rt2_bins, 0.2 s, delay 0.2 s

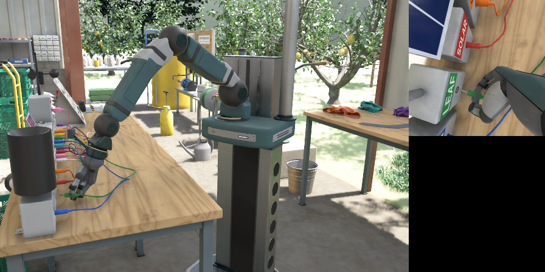R 703 -161 32, 82 19 -53, -42 -44 -80, 1, tips 17 35 107, 19 56 108, 6 45 61. Base. Camera 1286 722 482, -79 -55 -25, -57 82 1

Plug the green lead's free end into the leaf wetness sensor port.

0 129 127 129 124 128 136 255 128 128 128 128 128 128 128 128 128 128 128 128
